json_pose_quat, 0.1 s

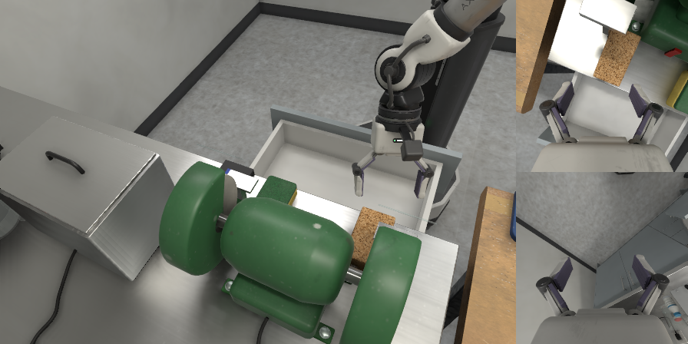R 564 -247 1178, 0 0 -100, 0 100 0, 96. L 480 549 987, 18 39 -90, 91 -42 -1, 90. Camera 755 841 1521, -11 -62 -78, -95 30 -11
{"right": {"position": [0.564, -0.247, 1.178], "rotation": [0.000, 0.000, -1.000, 0.001], "gripper": 0.096}, "left": {"position": [0.480, 0.549, 0.987], "rotation": [0.122, -0.821, -0.527, -0.185], "gripper": 0.090}}

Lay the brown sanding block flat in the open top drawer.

{"left": {"position": [0.487, 0.553, 0.979], "rotation": [0.113, -0.858, -0.455, -0.210]}}
